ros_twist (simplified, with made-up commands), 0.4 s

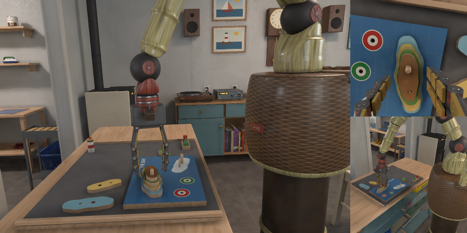R 606 29 80, 1 3 -100, 98 -18 0, 66. Base. Camera 789 678 368, -37 -91 -21, -92 38 -3

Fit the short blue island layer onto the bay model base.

twist: {linear: {x: 0.089, y: 0.015, z: 0.076}, angular: {x: -0.05, y: -0.10, z: 0.86}}
gripper: {position: 0.066}
cmd_vel: {linear: {x: 0.000, y: 0.000}, angular: {z: 0.000}}
